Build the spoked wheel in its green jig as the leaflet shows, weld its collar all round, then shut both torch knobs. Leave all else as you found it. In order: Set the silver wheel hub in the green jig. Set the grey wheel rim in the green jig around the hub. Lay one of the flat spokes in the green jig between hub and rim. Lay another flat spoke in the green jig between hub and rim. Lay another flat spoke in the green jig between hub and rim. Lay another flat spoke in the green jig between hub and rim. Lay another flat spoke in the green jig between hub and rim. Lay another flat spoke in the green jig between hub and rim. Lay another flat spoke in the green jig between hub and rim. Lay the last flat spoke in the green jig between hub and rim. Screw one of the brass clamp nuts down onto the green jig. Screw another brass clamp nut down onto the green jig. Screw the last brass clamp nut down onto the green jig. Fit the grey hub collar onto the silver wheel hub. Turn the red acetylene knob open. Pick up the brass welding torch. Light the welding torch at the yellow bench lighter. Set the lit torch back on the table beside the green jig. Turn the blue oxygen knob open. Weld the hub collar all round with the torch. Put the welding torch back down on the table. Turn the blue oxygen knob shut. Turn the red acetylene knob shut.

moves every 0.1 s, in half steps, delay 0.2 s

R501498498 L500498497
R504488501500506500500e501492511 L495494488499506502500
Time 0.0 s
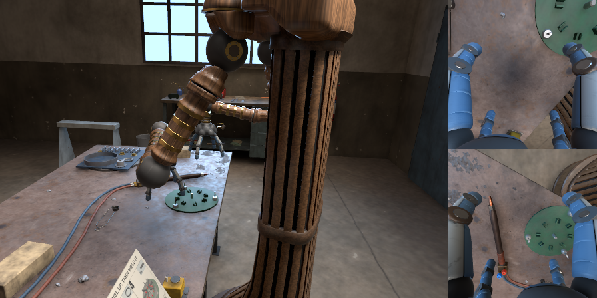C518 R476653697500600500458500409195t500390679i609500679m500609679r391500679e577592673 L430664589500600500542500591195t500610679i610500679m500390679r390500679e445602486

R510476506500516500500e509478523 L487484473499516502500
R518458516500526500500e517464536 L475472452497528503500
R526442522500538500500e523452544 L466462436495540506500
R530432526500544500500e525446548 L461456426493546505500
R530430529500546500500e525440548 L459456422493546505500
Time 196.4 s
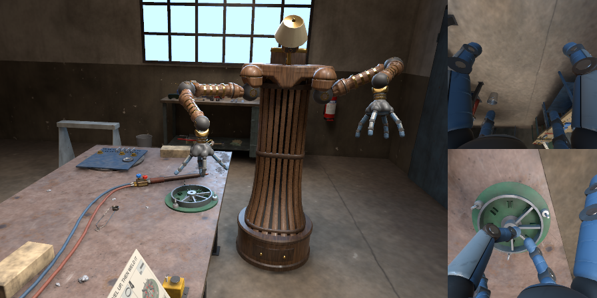C518 R473670652500600500529500404016t500482679i644500660m500518679r357500660e443568747 L705606644499595468573523564195t500610679i610500679m500390679r390500679e764524752

hold
B498499500
R502498501 B493498501
B485496502
B476494503
B468492505
B462490506
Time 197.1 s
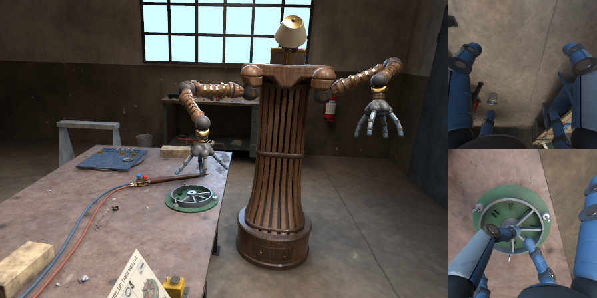C518 R473670655500600500529500404016t500482679i644500660m500518679r357500660e442568750 L705607648499595468573523565195t500610679i610500679m500390679r390500679e764524756

B456488506
B450486506
B445485508
B441484509
B437483509
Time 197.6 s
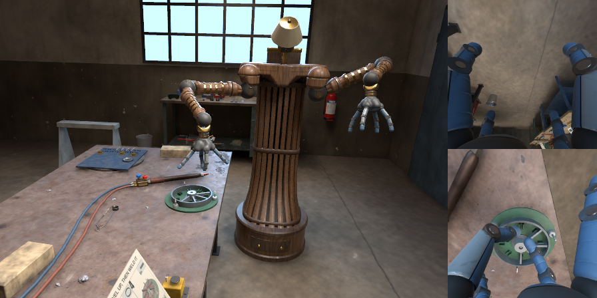C518 R474670677500600500531500405016t500482679i644500660m500518679r357500660e441568770 L706606676500595468571523566195t500610679i610500679m500390679r390500679e763524783

B434482509
B433482509
R499500502 B434482509
B434482509
B435482509
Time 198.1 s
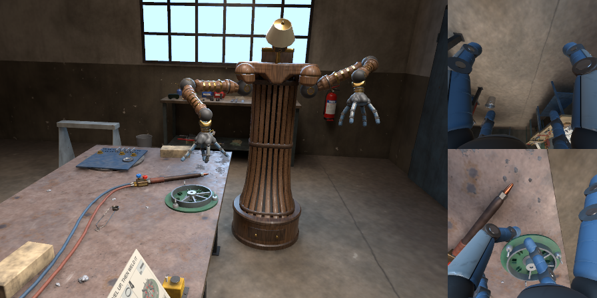C518 R475670710500600500535500406016t500482679i644500660m500518679r357500660e438568800 L706606717501595467569523569195t500610679i610500679m500390679r390500679e759524824

B438483509
B442484508
B446485507
B451487507
B457489506
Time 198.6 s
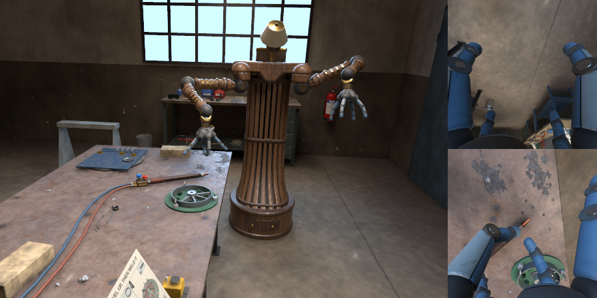C518 R473670741500600500538500407016t500482679i644500660m500518679r357500660e435568830 L705606755502595467567523571195t500610679i610500679m500390679r390500679e754524865

B464490505
B471492504
B479494503
B486496502
hold
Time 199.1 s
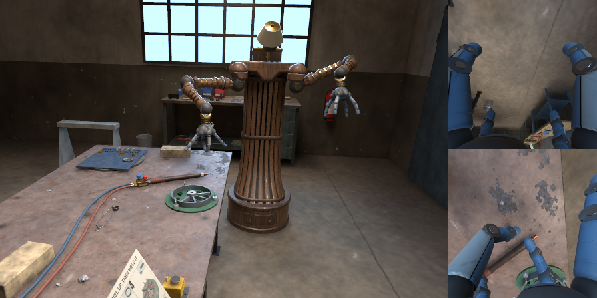C518 R472670759500600500540500408016t500482679i644500660m500518679r357500660e432568849 L703606778503595467565523572195t500610679i610500679m500390679r390500679e750524891

B497495502
B495485504
B491473508
B487462511
B483453513
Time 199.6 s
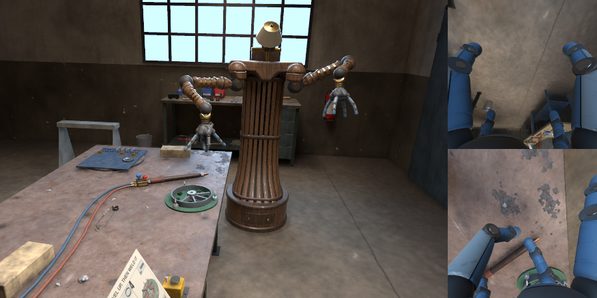C518 R471670761500600500541500409016t500482679i644500660m500518679r357500660e429568852 L702607782502595468564523573195t500610679i610500679m500390679r390500679e747524897

B481446515
B480442517
B480441518
B481442517
B482445516
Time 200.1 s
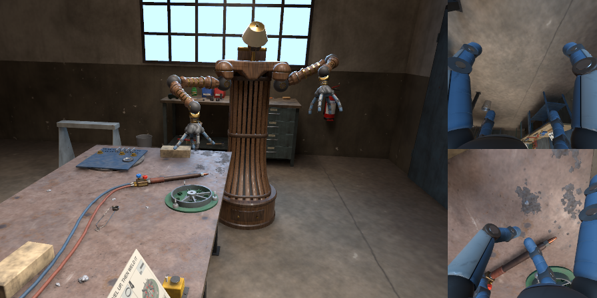C518 R451670766500600500546500411016t500482679i644500660m500518679r357500660e406568854 L680606801505595468560523577195t500610679i610500679m500390679r390500679e722524916

B484451514
B486459512
B489469509
B493480506
B497491502
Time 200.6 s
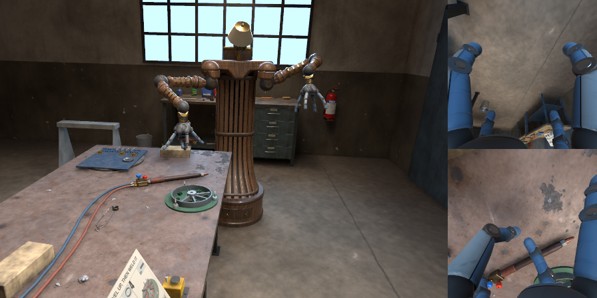C518 R433670769501600500551500414016t500482679i644500660m500518679r357500660e383568854 L659606816507595468556523580195t500610679i610500679m500390679r390500679e694524934

hold
hold
hold
hold
hold
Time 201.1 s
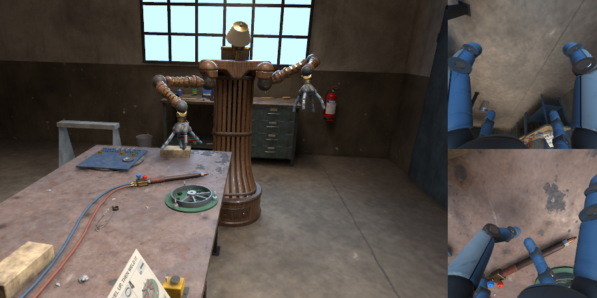C518 R431670769500600500551500414016t500482679i644500660m500518679r357500660e378568854 L658607817507595468555523580195t500610679i610500679m500390679r390500679e689524937

hold
hold
hold
hold
R480500511500510500500
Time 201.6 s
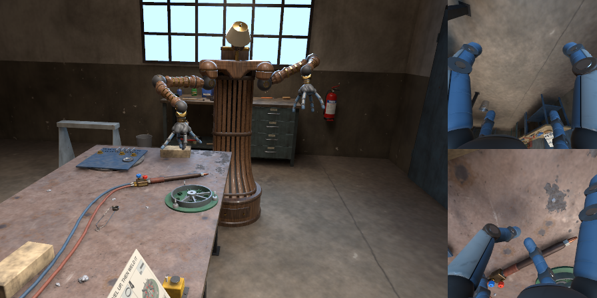C518 R431670769500600500551500414016t500482679i644500660m500518679r357500660e378568854 L657606818507595468555523580195t500610679i610500679m500390679r390500679e689524937

R453500523498520499500
R425502535497532497500e462498557
R404504547498544496500e457500568
R395504552498550496500e455500580
R392504552498550496500e458504582
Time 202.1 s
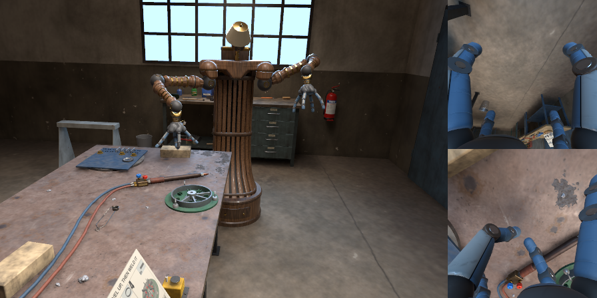C518 R419671775501600499534498406016t500482679i644500660m500518679r357500660e373568862 L657606817507595468555523580195t500610679i610500679m500390679r390500679e689524937

R390504550498550496500e464504578
R390506550498550496500e469500579
R392506552500550497500e474500576
R390504553498550499500e478504571
R392504552498548499500e481508571
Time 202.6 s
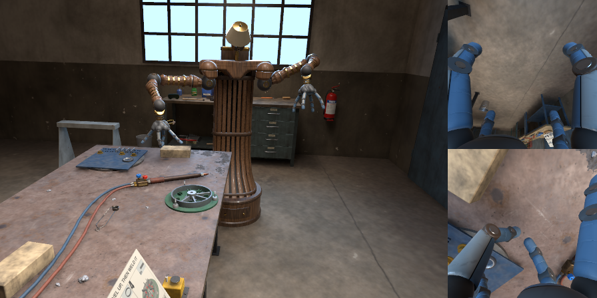C518 R386672790504600495480496402016t500482679i644500660m500518679r357500660e361568890 L657606818507595468555523580195t500610679i610500679m500390679r390500679e689524937

R392504552497548497500e485506566
R392504552497550497500e489504559
R392502552498550496500e491506556
R392504552498550499500e494506550
R393504550498550499500e496508544
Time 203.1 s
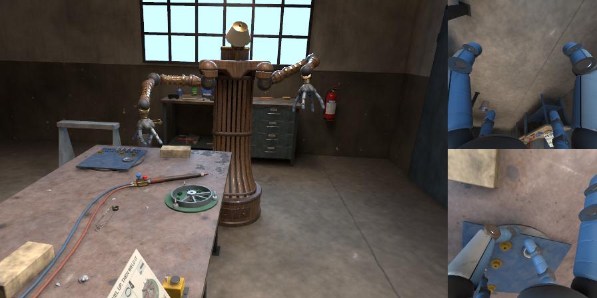C518 R359674803504600492441496419016t500482679i644500660m500518679r357500660e357569906 L657606818507595468555523580195t500610679i610500679m500390679r390500679e689524937

R393504550497550497500e497508543
R392504552497550497500e497512534
R393502553498550499500e498512527
R393504553498550499500e499516523
R395506552498550499500e500516516
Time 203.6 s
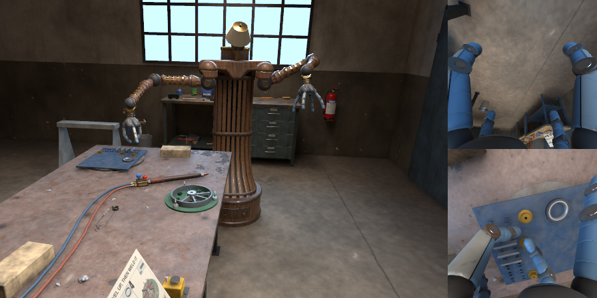C518 R328675817503599488410498457016t500482679i644500660m500518679r357500660e356571919 L657606817507595468555523580195t500610679i610500679m500390679r390500679e689524937

R396504550498548499500e501514508
R401508547498544499500e502516501
R415514540497540500500
R449530525499524502500
R484542510500508503500
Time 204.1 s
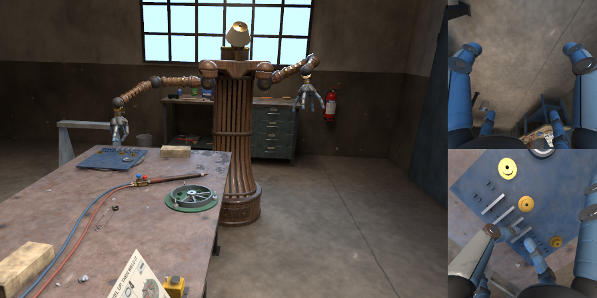C518 R300678831500599486400501501016t500482679i644500660m500518679r357500660e356576923 L657606818507595468555523580195t500610679i610500679m500390679r390500679e689524937

R502536501
R504522501
R503508503
R502500501
R502498501500500500500
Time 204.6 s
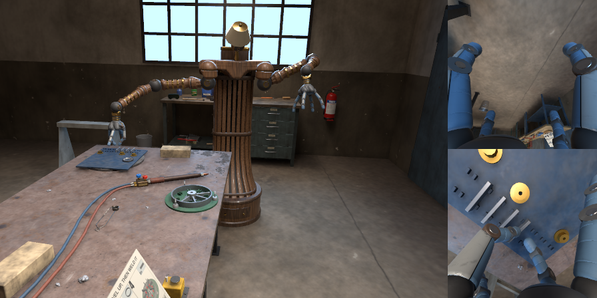C518 R295687833499599486400500509016t500482679i644500660m500518679r357500660e357583921 L657606817507595468555523580195t500610679i610500679m500390679r390500679e689524937

R502498501
hold
hold
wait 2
R503494503
hold
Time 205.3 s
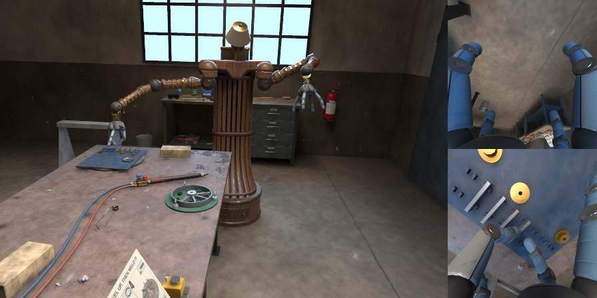C518 R295687833499599487400500509016t500482679i644500660m500518679r357500660e357583921 L657606817507595468555523580195t500610679i610500679m500390679r390500679e689524937

hold
hold
R500516503500502500500
R500534503e502520489
R502536501e504518490
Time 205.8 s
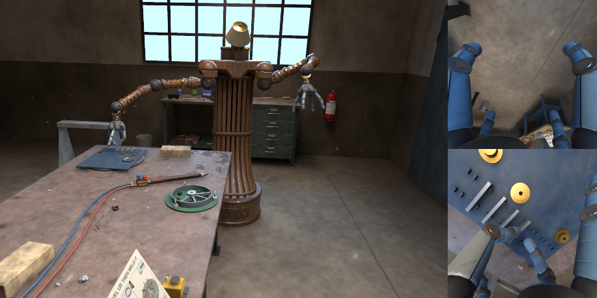C518 R295687833499599487400500509016t500482679i644500660m500518679r357500660e357583921 L657606817507595468555523580195t500610679i610500679m500390679r390500679e689524937

R502528501e504514493
R502522501
R502516501
R502508501
hold
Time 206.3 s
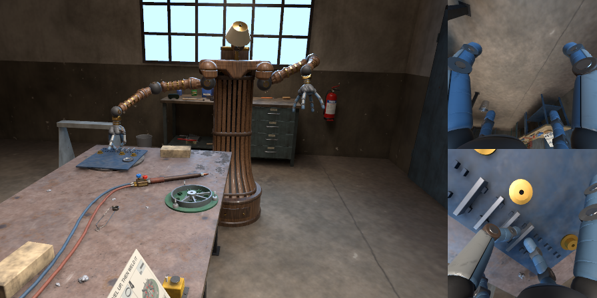C518 R295696833499599487400500509016t500482679i644500660m500518679r357500660e357588919 L657606817507595468555523580195t500610679i610500679m500390679r390500679e689524937

hold
Rt500503500i502500498m500497500r497500497
Rt500505500m500495500
Rt500505500m500495500
Rt500505500i503500497m500494500
Rt500505500m500494500
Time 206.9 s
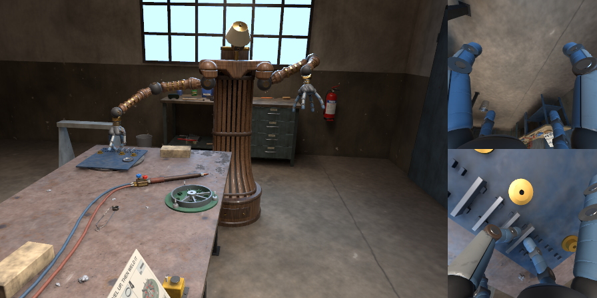C518 R295697833499599487400500509012t500485679i643500660m500516679r358500661e357589918 L657606817507595468555523580195t500610679i610500679m500390679r390500679e689524937

Rt500501499m500498499
Rt500510494i502500498m500485490r498500498
Rt500519486i499500501m500471478r501500501
Rt500526481i495500504m500463470r505500504
Ri493500506m500464472r507500505
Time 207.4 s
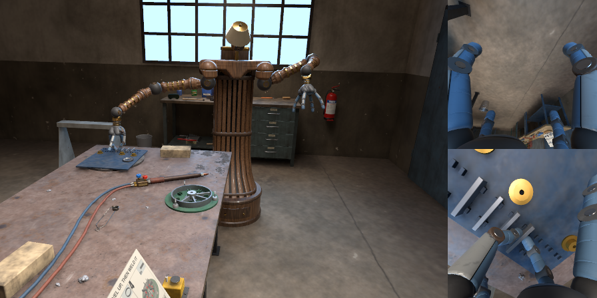C518 R295697833499599487400500509004t500488679i642500661m500511679r359500662e357589918 L657606817507595468555523580195t500610679i610500679m500390679r390500679e689524937

Rt500524483i492500506r508500506
Ri493500505r508500505
Ri495500503r508500505
R502494501
R502480501i501500499r507500504
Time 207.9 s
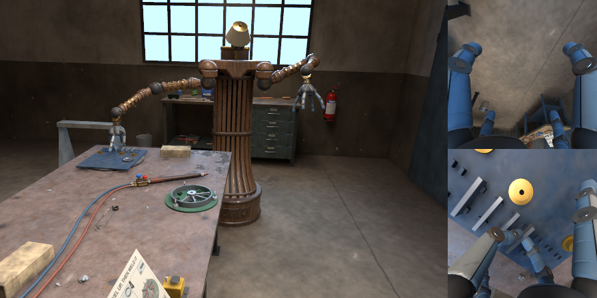C518 R295697833499599487400500509001t500490678i631500670m500510678r368500669e357589918 L657606817507595468555523580195t500610679i610500679m500390679r390500679e689524937

R503462503
R503438503r506500503
R502418501e497448513
R502410501r504500502e496446510
R502414501e498454509
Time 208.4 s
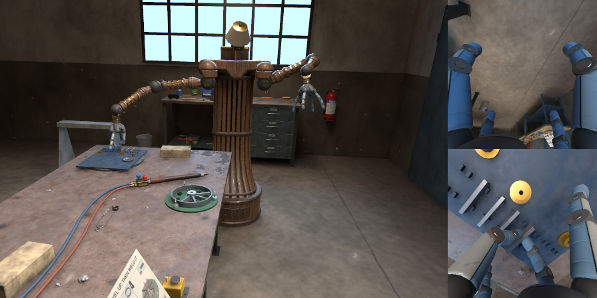C518 R295690833498599487400500509001t500490678i624500674m500510678r378500674e357585921 L657606817507595468555523580195t500610679i610500679m500390679r390500679e689524937

R500434503r503500501e499466507
R502456501e502476504
R502478501
Rr502500501
hold
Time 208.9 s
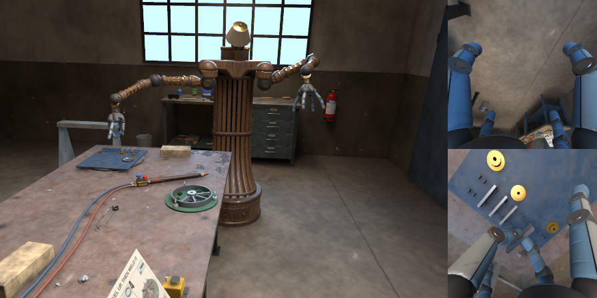C518 R295670833498599486400500509001t500490678i624500674m500510678r383500676e356573924 L657606817507595468555523580195t500610679i610500679m500390679r390500679e689524937

hold
hold
B502506498
B506517495
B511528491
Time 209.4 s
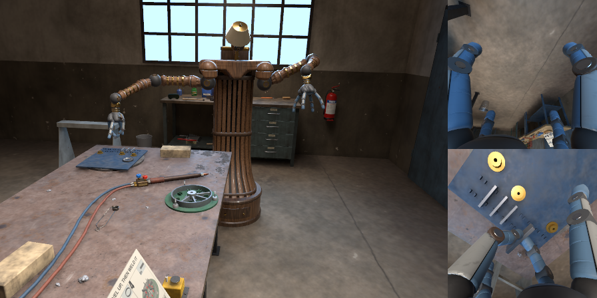C518 R295670833499599487400500509001t500490678i624500674m500510678r385500677e356573924 L657606817507595468555523580195t500610679i610500679m500390679r390500679e689524937

B516538489
B519547487
B522553485
B523557483
B524558482
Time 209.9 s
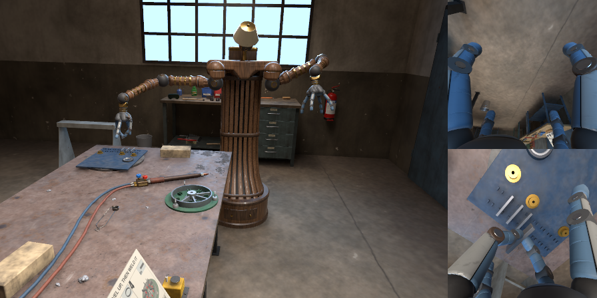C518 R312670836498599487401500513001t500490678i624500674m500510678r385500677e373572925 L673606806506595468558523578195t500610679i610500679m500390679r390500679e706524926

B523557482
B522554484
B519548486
B516540488
B512531491
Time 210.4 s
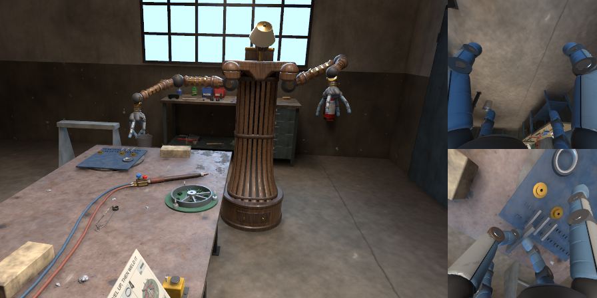C518 R337670840497599487402500520001t500490678i624500674m500510678r385500677e404573924 L695606786503595468563523574195t500610679i610500679m500390679r390500679e736524903

B508520494
B504509497
B504502499
B508501499
B514503498
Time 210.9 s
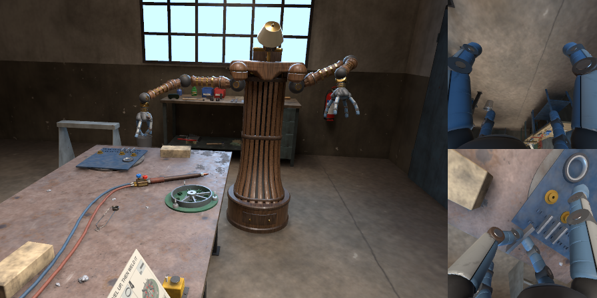C518 R347669841497599487403500522001t500490678i624500674m500510678r385500677e419573923 L704606778502595468565523572195t500610679i610500679m500390679r390500679e750524892

B521505497
B527507496
B533509495
B538510494
B542510494
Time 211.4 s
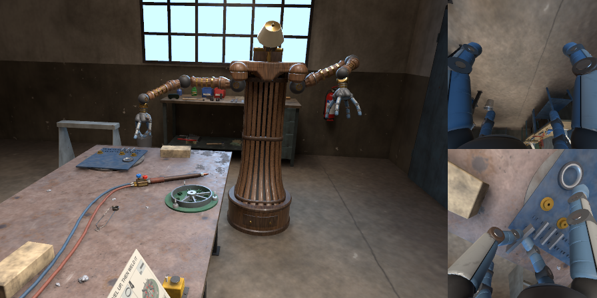C518 R347670833497599487403500523001t500490678i624500674m500510678r385500677e420572915 L703606766502595467566523571195t500610679i610500679m500390679r390500679e751524881

B546511493
B550512493
B553512492
B555513492
B557514491
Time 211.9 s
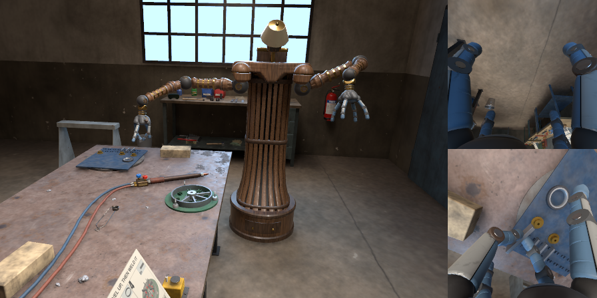C518 R350670811497599487404500526001t500490678i624500674m500510678r385500677e425573890 L704606734501595468568523570195t500610679i610500679m500390679r390500679e755524845

B559514491
B559514491
B558514492
B557514492
B556514492
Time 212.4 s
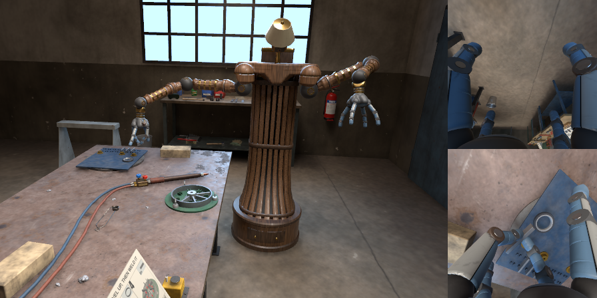C518 R352670789496599487404500529001t500490678i624500674m500510678r385500677e429573868 L703606701500595468570523567195t500610679i610500679m500390679r390500679e758524815

B554513492
B551512492
B547511493
B543511494
B538510494
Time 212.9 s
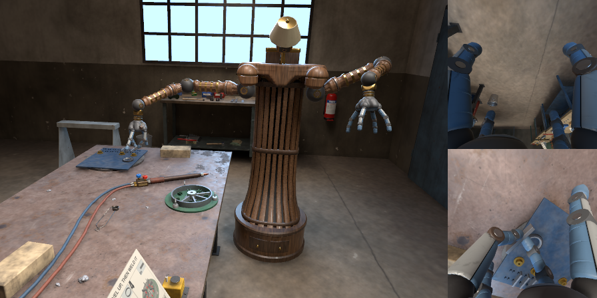C518 R353670766496599487405500532001t500490678i624500674m500510678r385500677e433573842 L702606667499595468572523565195t500610679i610500679m500390679r390500679e760524779

B533508495
B527506496
B522505497
B516504497
B509503498
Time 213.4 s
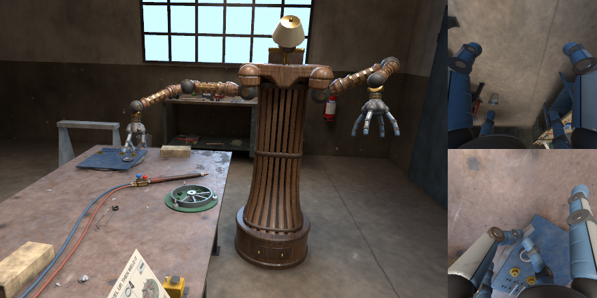C518 R354670752495599488406500534001t500490678i624500674m500510678r385500677e435573826 L700606646499595468573523564195t500610679i610500679m500390679r390500679e761524756

hold
hold
hold
hold
hold
